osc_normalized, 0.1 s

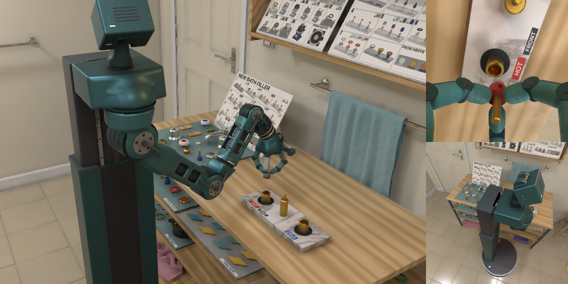R 27 503 134, 0 0 -100, -28 -96 0, 16, tips 0 -16 137, 14 8 136, -14 8 137. Base. Camera 1099 -373 899, -77 47 -42, 51 86 1

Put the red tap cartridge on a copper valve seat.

[-0.005, 0.006, -0.044, 0.000, 0.000, 0.000, 0.99, 0.000, 0.000, 0.000, 0.000, 0.000, 0.000, 0.000, 0.000, 0.000, 0.000, 0.000, 0.000]
